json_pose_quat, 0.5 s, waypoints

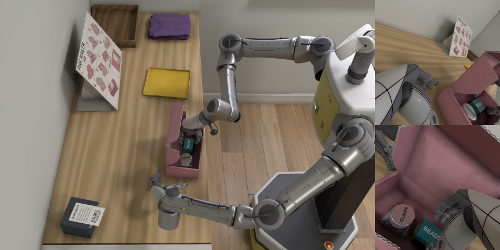R 643 -29 838, 0 0 -100, 99 -15 0, 47, tips 13 19 135, 25 82 135, 7 82 135, -11 82 131. L 719 166 842, -50 -76 -41, -86 48 16, 103, tips 9 8 134, 25 -111 135, 6 -111 135, -12 -111 132. Base. Camera 727 1115 2292, -4 -65 -76, -100 3 3
{"right": {"position": [0.643, -0.029, 0.838], "rotation": [0.001, 0.760, 0.650, 0.001], "gripper": 0.047, "thumb": [0.013, 0.019, 0.135], "index": [0.025, 0.082, 0.135], "middle": [0.007, 0.082, 0.135], "ring": [-0.011, 0.082, 0.131]}, "left": {"position": [0.719, 0.166, 0.842], "rotation": [0.498, 0.463, -0.701, 0.217], "gripper": 0.103, "thumb": [0.009, 0.008, 0.134], "index": [0.025, -0.111, 0.135], "middle": [0.006, -0.111, 0.135], "ring": [-0.012, -0.111, 0.132]}, "base": [0.000, 0.000, 0.000]}

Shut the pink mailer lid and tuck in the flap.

{"right": {"position": [0.601, 0.013, 0.976], "rotation": [-0.010, 0.760, 0.650, -0.010], "thumb": [0.013, 0.019, 0.134], "middle": [0.007, 0.083, 0.135]}, "left": {"rotation": [0.497, 0.463, -0.701, 0.216], "gripper": 0.102, "index": [0.025, -0.110, 0.135]}}
